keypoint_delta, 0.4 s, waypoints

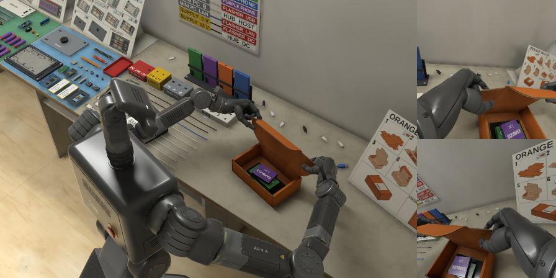R 293 1366 1150, -54 53 66, 77 -1 64, 11, tips 15 28 125, 15 65 125, 6 43 74, -10 40 66, -22 39 60. L 127 1368 1346, 62 53 -58, -69 1 -72, 12, tips 15 -27 125, 15 -66 126, 6 -43 74, -10 -40 66, -21 -39 59. Base. Camera 2299, -2 73 68, 100 3 0

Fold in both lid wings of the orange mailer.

R500500500503501504496501498t500502500i500499500m499501501r500500500l500501499 L500500500504500502498501496t500498500i500501499m499500502r500500500l500500500 B500500500
